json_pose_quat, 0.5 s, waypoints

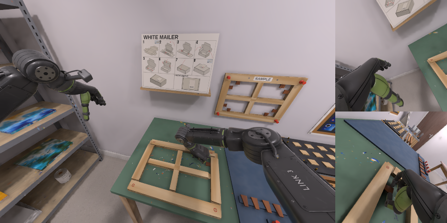R 516 -163 5, 3 -3 -100, -17 -98 3, 9, tips 18 30 107, 18 63 108, 6 45 63, -11 43 56, -22 42 51. L 502 331 337, 1 0 -100, -100 0 -1, 96, tips 15 12 123, 21 -106 124, 4 -106 125, -13 -107 122, -28 -104 102. Base. Camera 113 6 589, 84 4 -54, 5 -100 0
{"right": {"position": [0.516, -0.163, 0.005], "rotation": [0.015, 0.996, -0.086, 0.017], "gripper": 0.009, "thumb": [0.018, 0.030, 0.107], "index": [0.018, 0.063, 0.108], "middle": [0.006, 0.045, 0.063], "ring": [-0.011, 0.043, 0.056], "little": [-0.022, 0.042, 0.051]}, "left": {"position": [0.502, 0.331, 0.337], "rotation": [0.003, -0.706, 0.708, -0.004], "gripper": 0.096, "thumb": [0.015, 0.012, 0.123], "index": [0.021, -0.106, 0.124], "middle": [0.004, -0.106, 0.125], "ring": [-0.013, -0.107, 0.122], "little": [-0.028, -0.104, 0.102]}, "base": [0.000, 0.000, 0.000]}

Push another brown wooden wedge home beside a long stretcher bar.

{"right": {"position": [0.525, -0.166, 0.005], "rotation": [0.019, 0.996, -0.081, 0.022], "gripper": 0.000, "thumb": [0.018, 0.037, 0.103], "index": [0.019, 0.055, 0.105], "ring": [-0.011, 0.044, 0.055], "little": [-0.021, 0.041, 0.051]}, "left": {"rotation": [0.004, -0.706, 0.708, -0.004]}}
